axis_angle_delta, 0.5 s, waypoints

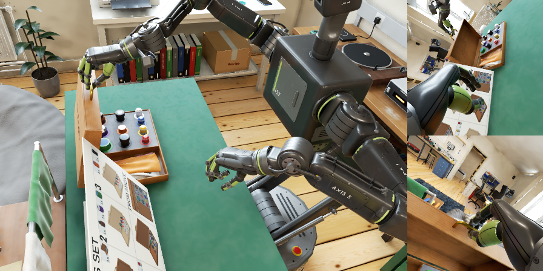R 685 -116 1069, 49 2 -87, 87 -1 49, 0, tips 16 37 124, 25 49 125, 6 50 124, -10 43 56, -22 42 51. L 408 243 985, 37 0 -93, -52 83 -21, 21, tips 15 -29 125, 24 -64 125, 6 -65 125, -10 -40 66, -22 -39 60. Base. Camera 650 708 1635, -27 -67 -69, -95 30 8

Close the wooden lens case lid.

right position: -2.9 0.0 -0.1; rotation: -0.22 0.97 0.09 0.7; thumb: 0.1 2.0 -0.8; index: -0.4 -0.9 -0.3; middle: 0.0 -0.1 -0.1; ring: 0.0 0.0 0.0; little: 0.0 0.0 0.0
left position: -0.1 0.0 0.0; gripper: 2.1; thumb: 0.0 0.0 0.0; index: 0.0 -0.1 0.0; middle: 0.0 0.0 0.0; little: 0.0 0.0 0.0
